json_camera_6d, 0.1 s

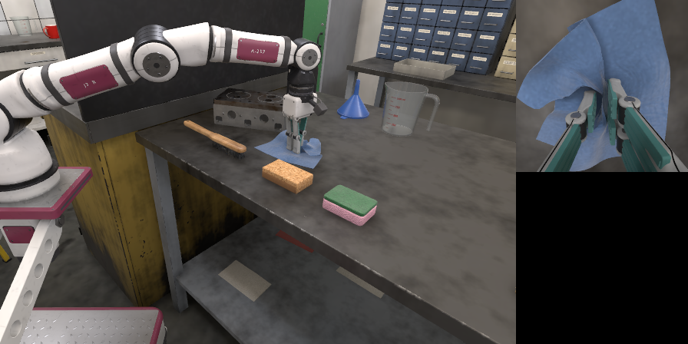R 110 -77 931, -2 87 50, -77 31 -56, 11. Camera 1281, 1 -86 -50
{"arm": {"position": [0.110, -0.077, 0.931], "rotation": [0.641, 0.393, -0.659, -0.767, 0.312, -0.561], "gripper": 0.011}}

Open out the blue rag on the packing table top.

{"arm": {"position": [0.109, -0.074, 0.933], "rotation": [0.641, 0.396, -0.657, -0.767, 0.308, -0.563], "gripper": 0.026}}
